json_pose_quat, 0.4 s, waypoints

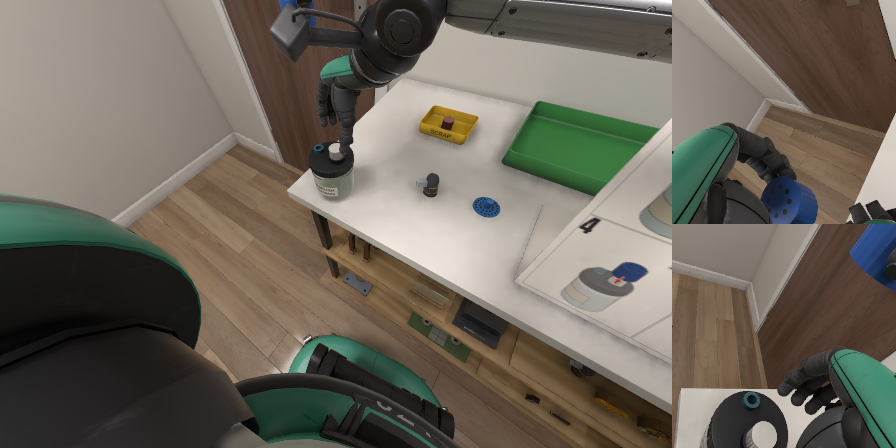R 461 202 157, -5 16 -99, 68 73 8, 61, tips 15 9 125, 21 85 126, 3 85 125, -13 83 122, -28 86 110. L 490 250 310, 0 1 -100, -69 -73 -1, 34, tips 14 -22 124, 23 -70 125, 6 -72 125, -11 -44 56, -22 -42 51. Base. Head 26 46. Camera 165 36 395, 45 30 -84, 42 -90 -10
{"right": {"position": [0.461, 0.202, 0.157], "rotation": [0.053, -0.361, -0.929, -0.064], "gripper": 0.061, "thumb": [0.015, 0.009, 0.125], "index": [0.021, 0.085, 0.126], "middle": [0.003, 0.085, 0.125], "ring": [-0.013, 0.083, 0.122], "little": [-0.028, 0.086, 0.110]}, "left": {"position": [0.490, 0.250, 0.310], "rotation": [0.003, -0.930, 0.368, 0.000], "gripper": 0.034, "thumb": [0.014, -0.022, 0.124], "index": [0.023, -0.070, 0.125], "middle": [0.006, -0.072, 0.125], "ring": [-0.011, -0.044, 0.056], "little": [-0.022, -0.042, 0.051]}, "base": [0.000, 0.000, 0.000], "head": [0.450, 0.801]}

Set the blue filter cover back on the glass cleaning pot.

{"right": {"position": [0.460, 0.188, 0.155], "rotation": [0.196, -0.484, -0.820, -0.235], "gripper": 0.096, "thumb": [0.015, -0.011, 0.124], "index": [0.021, 0.104, 0.125], "middle": [0.004, 0.104, 0.125], "ring": [-0.013, 0.104, 0.122], "little": [-0.028, 0.103, 0.102]}, "left": {"position": [0.476, 0.242, 0.273], "rotation": [0.001, -0.961, 0.278, 0.004], "gripper": 0.018, "thumb": [0.019, -0.061, 0.109], "index": [0.021, -0.049, 0.118], "middle": [0.006, -0.053, 0.118], "ring": [-0.011, -0.044, 0.055], "little": [-0.021, -0.042, 0.051]}, "head": [0.448, 0.799]}
